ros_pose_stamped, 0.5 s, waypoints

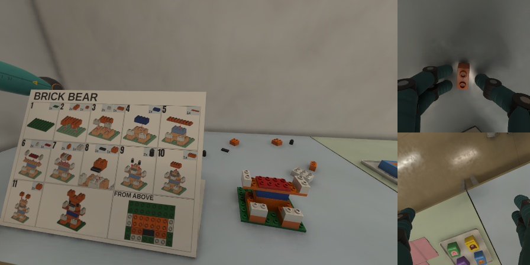R 352 -443 249, -1 0 -100, 14 99 0, 126, tips 0 -75 146, 12 74 147, -12 74 147. L 422 649 25, -4 2 -100, 90 -44 -4, 29, tips 0 24 146, 12 -22 147, -12 -23 146. Base. Head 22 22. Camera 194 34 291, 86 34 -38, 37 -93 0
right_pose: {position: {x: 0.3521, y: -0.4427, z: 0.2488}, orientation: {x: -0.068, y: -0.998, z: -0.001, w: 0.003}}
right_gripper: {position: 0.1261}
right_thumb: {thumb_x: 0.0000, thumb_y: -0.0749, thumb_z: 0.1456}
right_index: {index_x: 0.0115, index_y: 0.0737, index_z: 0.1467}
right_middle: {middle_x: -0.0115, middle_y: 0.0737, middle_z: 0.1467}
left_pose: {position: {x: 0.4219, y: 0.6489, z: 0.0250}, orientation: {x: -0.849, y: -0.528, z: 0.010, w: 0.018}}
left_gripper: {position: 0.0289}
left_thumb: {thumb_x: 0.0000, thumb_y: 0.0235, thumb_z: 0.1456}
left_index: {index_x: 0.0115, index_y: -0.0224, index_z: 0.1468}
left_middle: {middle_x: -0.0115, middle_y: -0.0227, middle_z: 0.1464}
base: {forward: 0.0000, left: 0.0000, turn_left: 0.000}
head: {pan: 0.375, tilt: 0.392}

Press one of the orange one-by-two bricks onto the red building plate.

right_pose: {position: {x: 0.3522, y: -0.4426, z: 0.2482}, orientation: {x: -0.066, y: -0.998, z: 0.000, w: 0.003}}
right_index: {index_x: 0.0115, index_y: 0.0736, index_z: 0.1468}
right_middle: {middle_x: -0.0115, middle_y: 0.0736, middle_z: 0.1468}
left_pose: {position: {x: 0.4222, y: 0.6486, z: 0.0247}, orientation: {x: -0.849, y: -0.527, z: 0.010, w: 0.018}}
left_gripper: {position: 0.0106}
left_thumb: {thumb_x: 0.0000, thumb_y: 0.0141, thumb_z: 0.1455}
left_index: {index_x: 0.0115, index_y: -0.0115, index_z: 0.1469}
left_middle: {middle_x: -0.0115, middle_y: -0.0139, middle_z: 0.1464}
base: {forward: 0.0003, left: -0.0002, turn_left: 0.000}
